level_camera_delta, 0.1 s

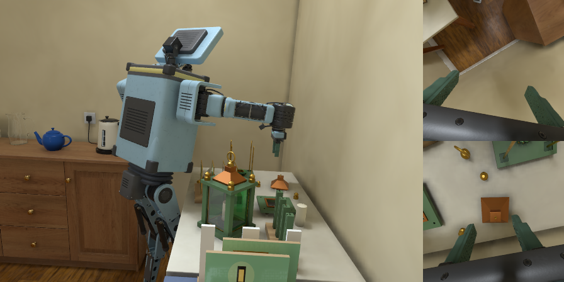R 361 429 1576, 0 100 0, 3 0 100, 60. L -159 175 2093, 0 100 0, -70 0 71, 110. Base. Camera 622, 1 24 97, 100 -5 0

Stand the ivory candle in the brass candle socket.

R525529481500500500500 L500500500500500500500 B500500500
